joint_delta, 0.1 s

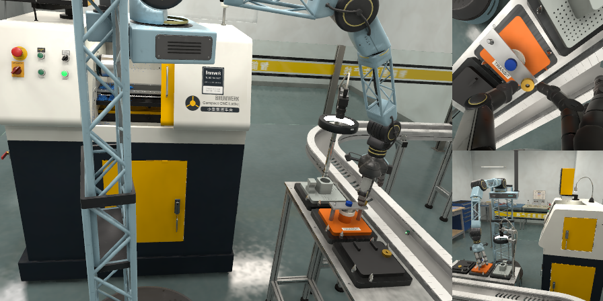R joints 15 87 13 66 -27 30 -27, 811 -89 119, 1 0 -100, 79 61 1, 36, tips 0 -31 176, 30 124 157, 0 29 178, -30 125 157. Torso joints 935. Base. Camera -124 -1000 799, 34 84 -42, 94 -33 9

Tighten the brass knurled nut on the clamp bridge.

R527517548489414518281501t500501500i500499501m500500500r500499501 B500500500
